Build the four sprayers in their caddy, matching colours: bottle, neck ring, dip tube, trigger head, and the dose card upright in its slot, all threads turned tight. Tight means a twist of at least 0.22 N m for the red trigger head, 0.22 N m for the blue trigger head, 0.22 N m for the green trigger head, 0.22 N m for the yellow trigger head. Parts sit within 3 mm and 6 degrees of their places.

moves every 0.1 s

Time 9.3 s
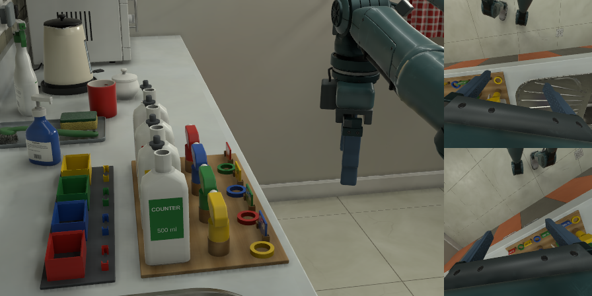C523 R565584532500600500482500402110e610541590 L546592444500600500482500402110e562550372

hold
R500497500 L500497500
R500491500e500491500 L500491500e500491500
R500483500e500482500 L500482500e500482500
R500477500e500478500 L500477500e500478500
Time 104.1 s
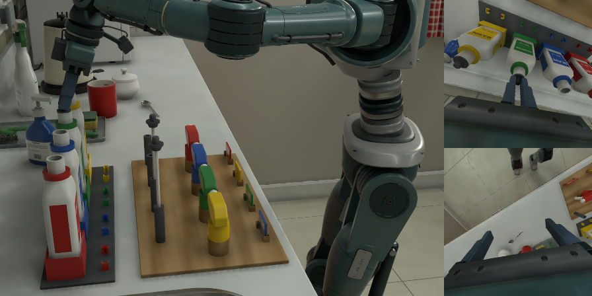C523 R502568638500600500486500401110e544526698 L426594514468594492525500403015e505547477

hold
hold
hold
hold
L500492500
L502485500
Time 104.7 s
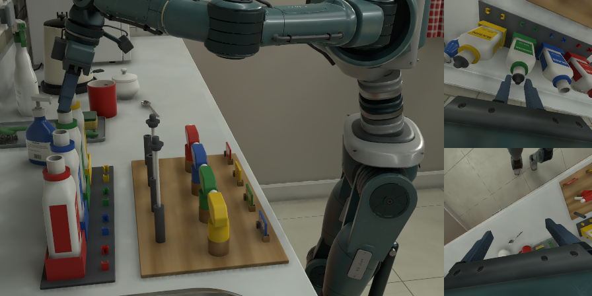C523 R502568638500600500486500401110e544526698 L426592514468594492525500403028e505547477

L510488499500499500500
L520494496500498500500
L532495493500496500500e518497479
L542495491500494500500e524495475
L549497490499493500500
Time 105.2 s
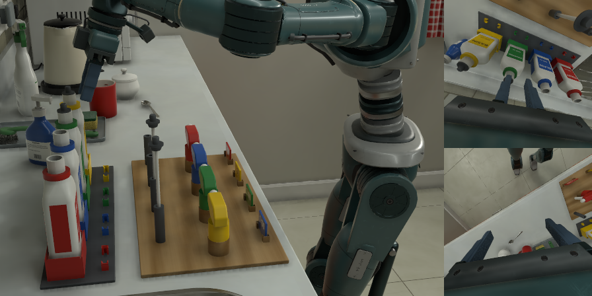C523 R502568638500600500486500401110e544526698 L439588512468594490530500405028e513544468

L551500489499492500500
L549502488499492499500
L546503488499493499500
L537502490500494499500
L526502493
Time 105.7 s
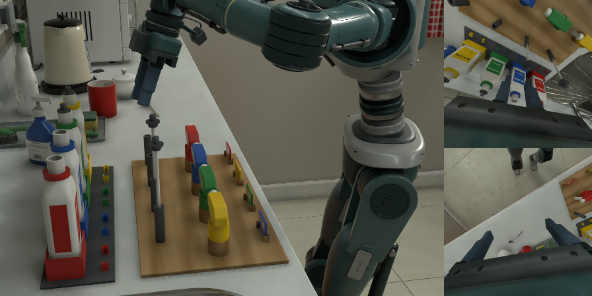C523 R502568638500600500486500401110e544526698 L465588506469594485543499410028e528547456

L513502496500499499500
L504501499
hold
hold
L501505499
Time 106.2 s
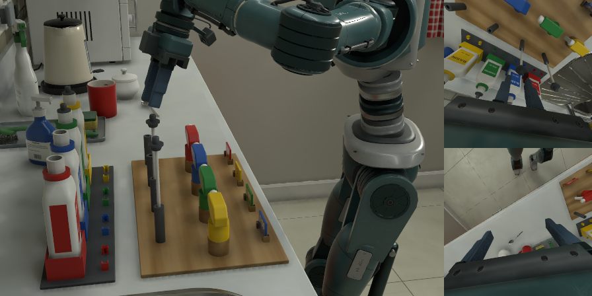C523 R502568638500600500486500401110e544526698 L468589505470594485544499410028e530547455

L503511498
L502514499
L501513500
L500510500
L500506499
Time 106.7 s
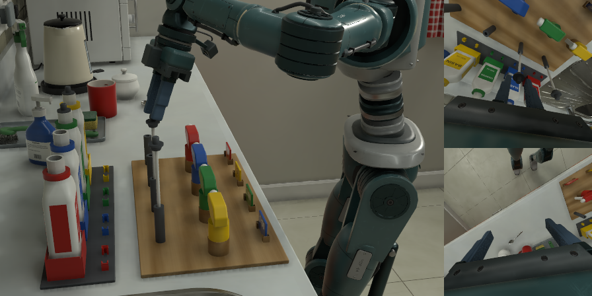C523 R502568638500600500486500401110e544526698 L469595505470594485543499410028e531549454

hold
hold
L500500501499500500495
hold
L500500500500500500495
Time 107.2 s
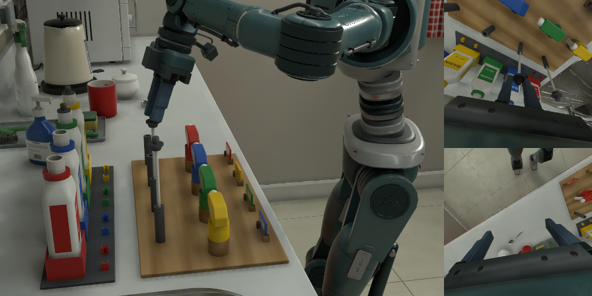C523 R502568638500600500486500401110e544526698 L469596505470594484544498410023e531549454

hold
L500500500500500500495
hold
L500500500500500500496
hold
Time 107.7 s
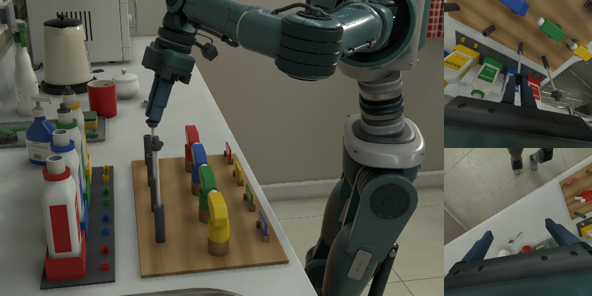C523 R502568638500600500486500401110e544526698 L469596505470594484544498410011e531549454

hold
hold
L500490500500500500497
L500477500
L500462500
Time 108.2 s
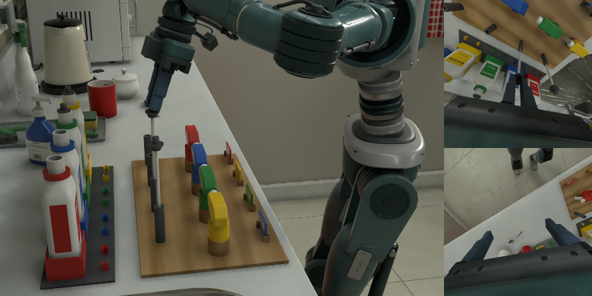C523 R502568638500600500486500401110e544526698 L469589504470594484544499410011e531548455

L499450500e494483505
L495445499
L490445496
L480449492
L469454487
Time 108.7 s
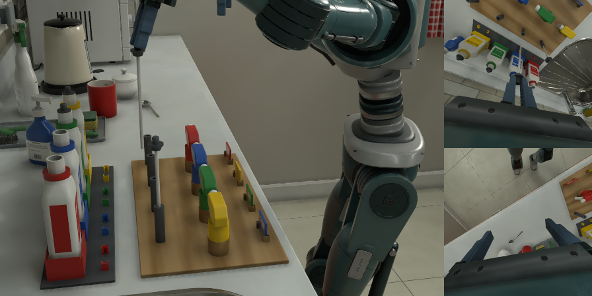C523 R502568638500600500486500401110e544526698 L462559502470594484544499410011e526539459

L459460483
L454470480499500500500
L451477476
L451482475499500500500e480483526
L458490479
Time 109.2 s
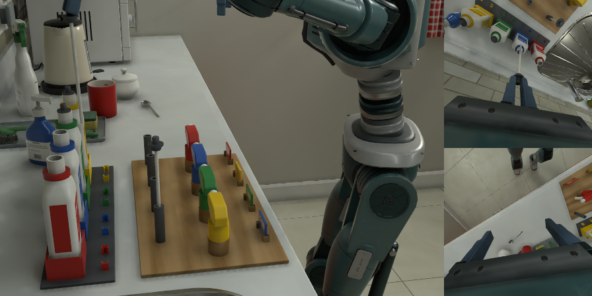C523 R502568638500600501486500401110e544526698 L437545490472595484544498410011e514529472

L470496485
L483499491
L494501496
hold
hold
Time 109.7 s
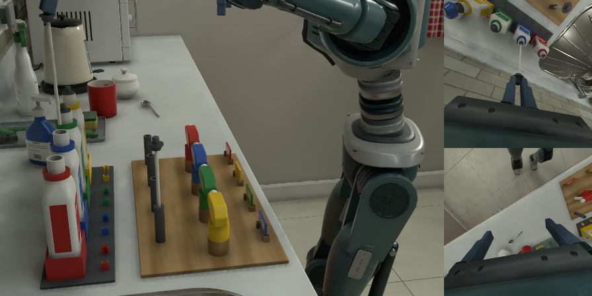C523 R502568638500600500486500401110e544526698 L431544486471594483544497410011e510527477

hold
hold
L500504500
L500510500
L499519500500499500500
L499528500
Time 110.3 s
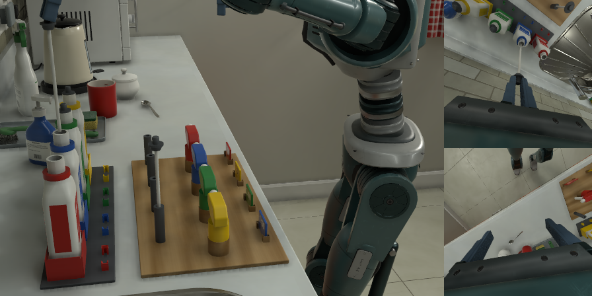C523 R502568638500600500486500401110e544526698 L431549487471594483544497410011e511530475

L500539499
L500549499
L500554500
L500554500
L500550500
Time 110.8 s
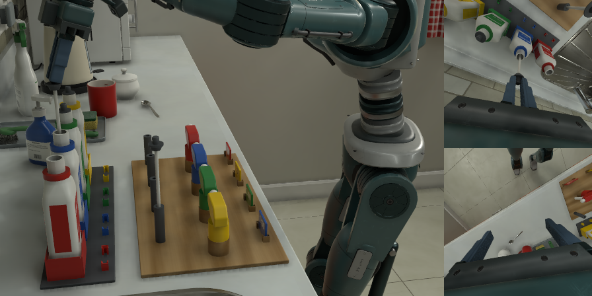C523 R502568638500600500486500401110e544526698 L431575486471594482544497410011e514542468

L500543500
L500532500
L500521500
L501513501
L501509500
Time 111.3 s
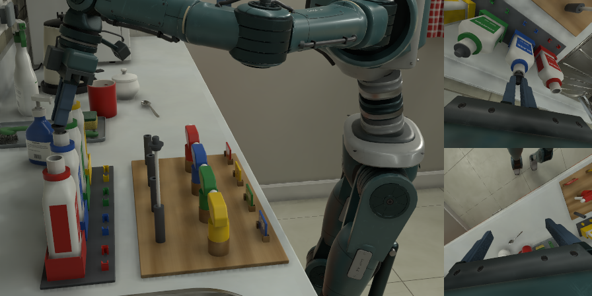C523 R502568638500600500486500401110e544526698 L431591486471594483544497410011e515548466

L500506500
L499504500
L500502500
hold
hold
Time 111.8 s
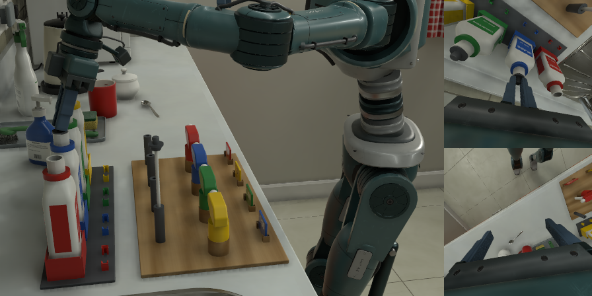C523 R502568638500600500486500401110e544526698 L431594486471594483544497410011e515548466

hold
L499500500500500500517
hold
L500500500
hold
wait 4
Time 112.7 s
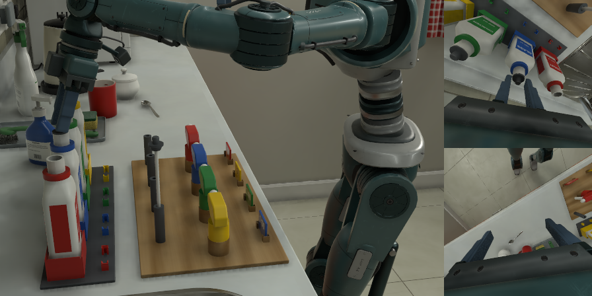C523 R502568638500600500486500401110e544526698 L431594486471594483544497410028e515548466

L500492500
L502485500
L509486498
L519491496500499500500
L532492493500496500500
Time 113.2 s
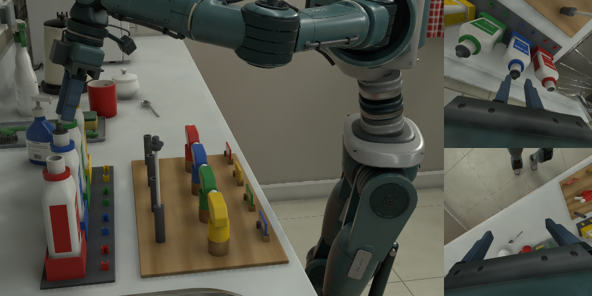C523 R502568638500600500486500401110e544526698 L435588486471594483545497411028e518547463

L543492490500493500500e531497478
L548496489500492500500
L551501489501492500500
L550505488501492500500
L547506488500492500500
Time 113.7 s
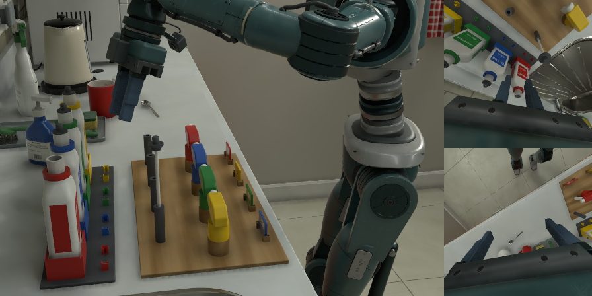C523 R502568638500600500486500401110e544526698 L461587480472594479557499418028e538549451

L537505491500495500500
L526504494
L514503496
hold
hold
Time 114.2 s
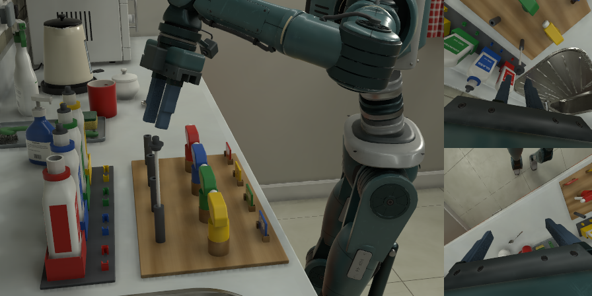C523 R502568638500600500486500401110e544526698 L474589477473594478561499420028e549551448

hold
L500506500
L500511500501499499500
L500513500
L500513501500500500500
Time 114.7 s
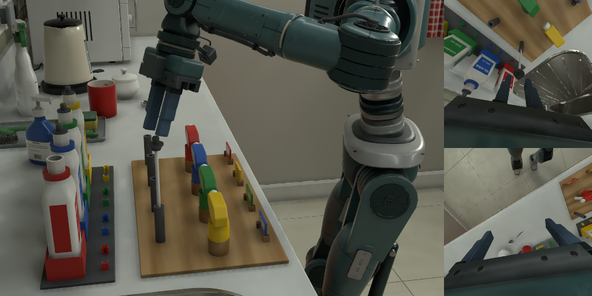C523 R502568638500600500486500401110e544526698 L473592477474594479561499421028e549552448

L500510500
L500506500
hold
hold
L500500500500500500495
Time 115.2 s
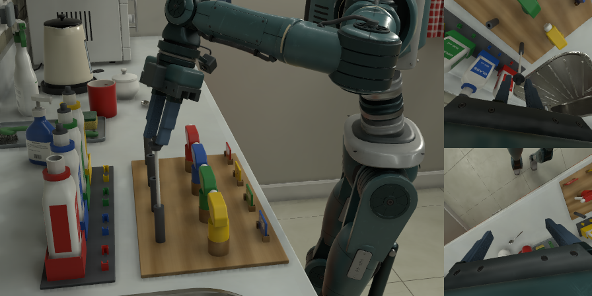C523 R502568638500600500486500401110e544526698 L474596477474594479561499421028e549552447

hold
hold
L500500500500500500495
hold
L500500500500500500495
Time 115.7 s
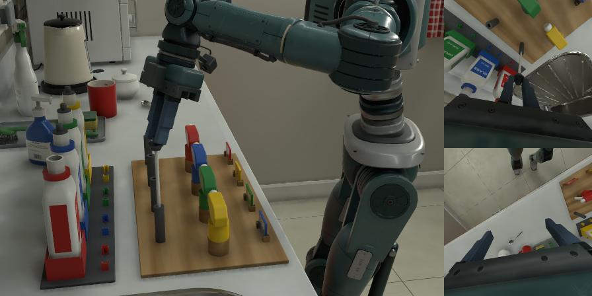C523 R502568638500600500486500401110e544526698 L474596477474594479561499421014e549552447

hold
L500500500500500500496
hold
hold
L500500500500500500497
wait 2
L500490500
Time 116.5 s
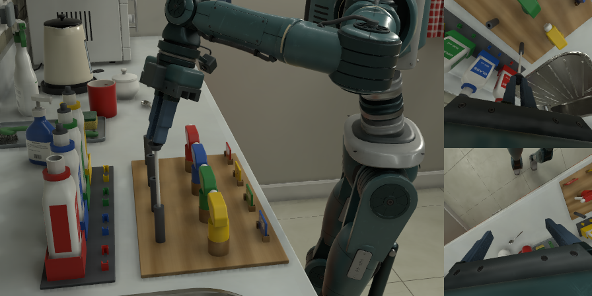C523 R502568638500600500486500401110e544526698 L474595477474594479561499421011e549552447

L500478500
L500463500
L500451500
L496444498
L490444496e478485508
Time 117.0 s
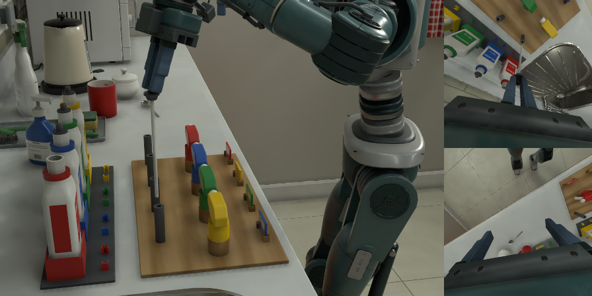C523 R502568638500600500486500401110e544526698 L472570476474594479561499421011e544549449

L480448491e474481511
L469454486e470479515
L461462483
L455468480
L451477476
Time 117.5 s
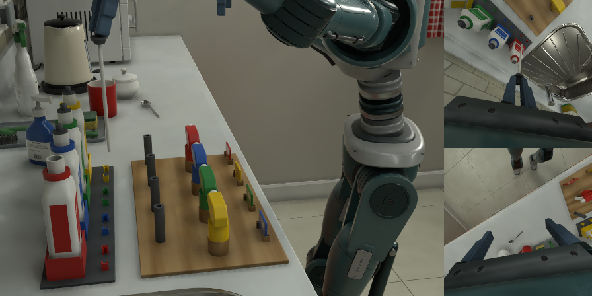C523 R502568638500600500486500401110e544526698 L452548467475594479561499421011e527538458

L451484474
L458491477
L470497483
L484499490
hold
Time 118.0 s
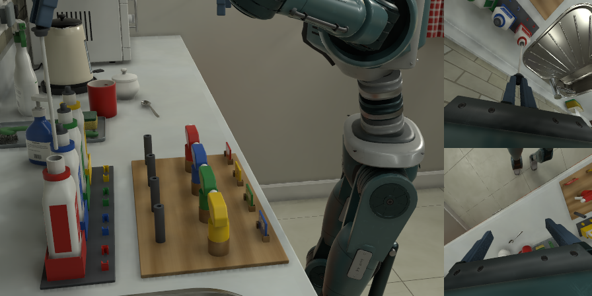C523 R502568638500600500486500401110e544526698 L436544458475594479561499421011e515530471

hold
hold
hold
L499501500
L499503500500501501500
L500507500
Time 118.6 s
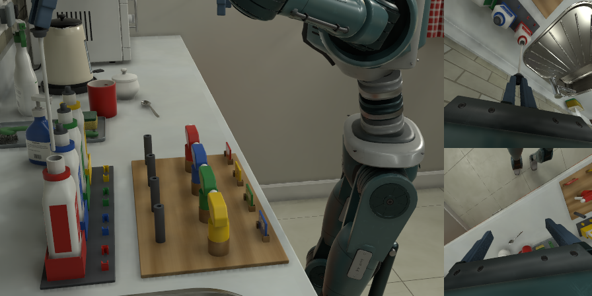C523 R502568638500600500486500401110e544526698 L436545458473594478561499421011e515531470

L500515500
L499523500
L499533500
L500545500
L500552499
